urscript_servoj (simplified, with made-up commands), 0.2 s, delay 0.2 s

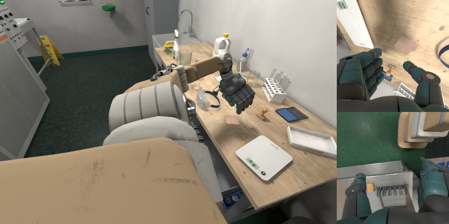R joints 6 64 142 -102 113 143, 290 -336 1108, 0 0 -100, 0 100 0, 156, tips 0 -96 181, 43 93 184, 14 93 184, -14 93 184, -43 93 184. L joints 16 66 53 -88 74 77, 514 669 1025, 44 -28 -85, -25 87 -42, 59, tips 0 44 181, 43 -41 183, 14 -41 183, -14 -41 183, -43 -41 183. Torso joints 656. Camera 30 85 1561, 11 73 -67, 99 -16 0
right: servoj([0.1034, 1.1249, 2.4810, -1.7764, 1.9790, 2.4906])
right: rq_move(0)
right: set_thumb([0.000, -0.096, 0.181])
right: set_index([0.043, 0.093, 0.184])
right: set_middle([0.014, 0.093, 0.184])
right: set_ring([-0.014, 0.093, 0.184])
right: set_little([-0.043, 0.093, 0.184])
left: servoj([0.2782, 1.1597, 0.9251, -1.5439, 1.2975, 1.3493])
left: rq_move(158)
left: set_thumb([0.000, 0.044, 0.181])
left: set_index([0.043, -0.041, 0.183])
left: set_middle([0.014, -0.041, 0.183])
left: set_ring([-0.014, -0.041, 0.183])
left: set_little([-0.043, -0.041, 0.183])
set_torso([0.656])

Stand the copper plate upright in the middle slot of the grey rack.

left: servoj([0.2872, 1.1146, 0.9627, -1.6069, 1.2150, 1.7099])
left: set_thumb([0.000, 0.043, 0.181])
